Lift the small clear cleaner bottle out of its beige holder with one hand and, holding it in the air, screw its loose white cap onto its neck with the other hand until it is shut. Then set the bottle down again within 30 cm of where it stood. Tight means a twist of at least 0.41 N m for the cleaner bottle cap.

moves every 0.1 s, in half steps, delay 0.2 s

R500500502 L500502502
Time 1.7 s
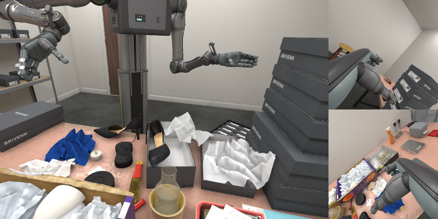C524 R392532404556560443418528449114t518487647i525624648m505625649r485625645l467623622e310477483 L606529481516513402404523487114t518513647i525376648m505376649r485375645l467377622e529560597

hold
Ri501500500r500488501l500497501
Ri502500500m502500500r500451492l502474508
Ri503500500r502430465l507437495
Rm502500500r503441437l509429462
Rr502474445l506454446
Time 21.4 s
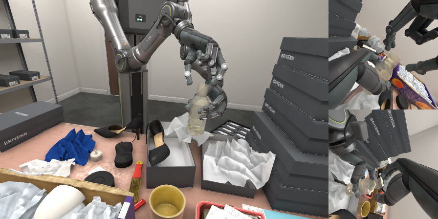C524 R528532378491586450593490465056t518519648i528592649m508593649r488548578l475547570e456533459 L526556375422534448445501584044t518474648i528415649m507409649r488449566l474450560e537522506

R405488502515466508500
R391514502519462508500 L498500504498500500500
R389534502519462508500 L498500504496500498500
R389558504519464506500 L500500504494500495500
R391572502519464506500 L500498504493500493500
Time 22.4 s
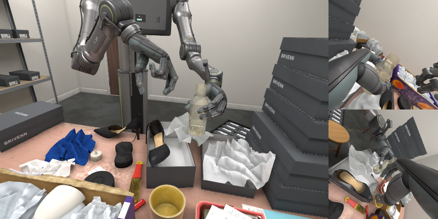C524 R489544379502595468599501511056t518519648i528592649m508593649r488548578l475547571e413531441 L525556375423535446445508583044t518474648i528415649m507409649r488449566l474450560e536522507

R395584503517464508500 L500498504491500491500
R397584503517464508500 L500500504491500491500
R397584503517466506500 L500500504491500493500
R397584503517466506500 L500500504491500493500
R397584503517466508500 L500498504491500493500
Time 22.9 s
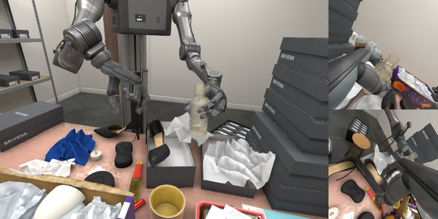C524 R467562380504598481593503537056t518519648i528592649m508593649r488548578l475547571e396529441 L525556375425536444446517583044t518474648i528415649m507409649r488449566l474450560e536523507

R399584503517466508500 L500498504491500493500
R401582503515466508500 L500500504491500493500
R407582502515468508500 L500500504491500491500
R419582503513472507500 L500498504491500491500
R443582504510480505500 L500498504491500491500
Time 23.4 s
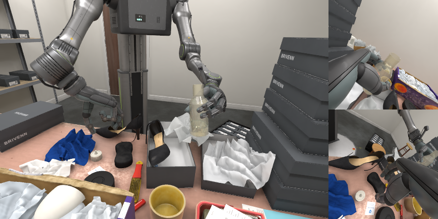C524 R445580380503600494581501559056t518519648i528592649m508593649r488548578l475547571e390526439 L525556375427536442447525581044t518474648i528415649m507409649r488449566l474450560e536522507

R465578504506488505500 L500500504491500493500
R486562502 L500500504492500495500
R496542502
R500522502 L499498506
L499496506498500500500
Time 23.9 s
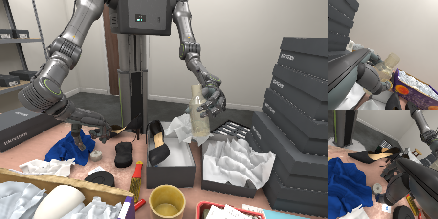C524 R435596381501600501573499568056t518519648i528592649m508593649r488548578l475547571e396524435 L525557375430537439449533579044t518474648i528415649m507409649r488449566l474450560e536522506

hold
hold
R502500504
hold
hold
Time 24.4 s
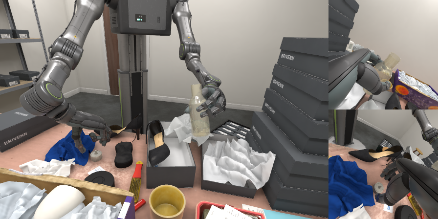C524 R435598381500600501573500568056t518519648i528592649m508593649r488548578l475547571e397524435 L525556375430536439449534579044t518474648i528415649m507409649r488449566l474450560e536522506

hold
Li498521495m500522493
hold
R502498500 L501498506
hold
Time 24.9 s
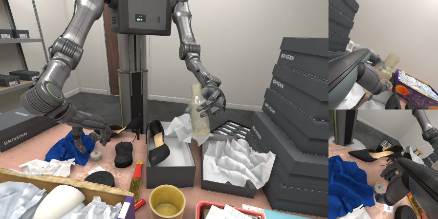C524 R435598381500600500573500568056t518519648i528592649m508593649r488548578l475547571e397524435 L525556375430536439449534579044t518474648i528415649m507409649r488449566l474450560e536522506

hold
hold
hold
R502506502
R504514500498498500500t500502500i500499500m500499500
